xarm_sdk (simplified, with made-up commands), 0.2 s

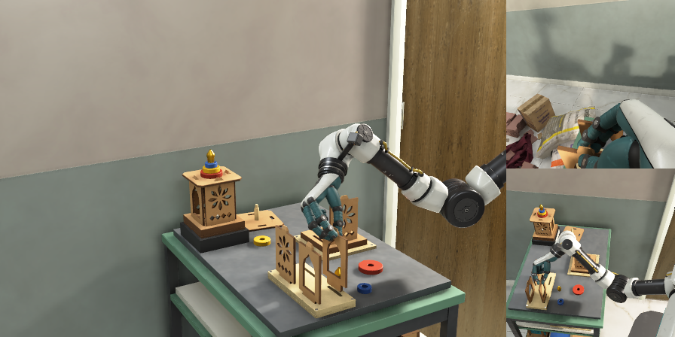R 607 -63 176, -24 62 -74, 94 35 -1, 1, tips 15 39 124, 24 55 126, 6 56 125, -10 40 63, -21 40 56. Base. Camera 919 1224 748, -10 -95 -31, -99 12 -2
arm.set_servo_cartesian([606.5, -62.7, 176.2, -179.5, -41.9, 110.1])
arm.set_gripper_position(6)
arm.move_thumb(15.0, 39.4, 124.3)
arm.move_index(24.5, 54.7, 125.7)
arm.move_middle(6.1, 55.6, 125.1)
arm.move_ring(-9.6, 40.2, 62.5)
arm.move_little(-21.0, 39.5, 56.2)
base.move(0.0, 0.0, 0.0)

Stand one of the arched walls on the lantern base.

arm.set_servo_cartesian([606.2, -63.3, 202.6, -179.4, -41.9, 110.1])
arm.set_gripper_position(0)
arm.move_thumb(17.2, 60.2, 116.0)
arm.move_index(22.0, 44.3, 121.8)
arm.move_middle(5.4, 45.9, 120.4)
arm.move_ring(-9.6, 40.3, 60.2)
arm.move_little(-21.0, 40.5, 54.2)
base.move(0.0, -0.2, 0.0)
